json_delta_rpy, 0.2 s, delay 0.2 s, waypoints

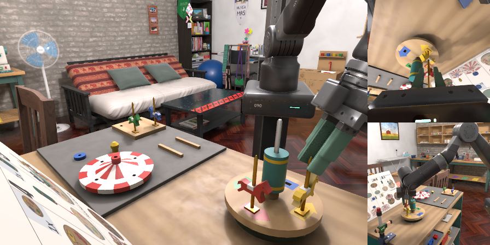R 724 15 137, 11 -41 -90, 96 27 0, 24. Base. Camera 1096 -72 325, -89 -29 -34, -30 95 -3

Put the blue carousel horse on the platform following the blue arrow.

{"arm": {"position": {"x": 0.6, "y": 0.3, "z": 26.7}, "rotation": {"roll": 0.6, "pitch": 0.3, "yaw": 0.0}}, "base": {"forward": 0.0, "left": -0.3, "turn_left": 0.0}}
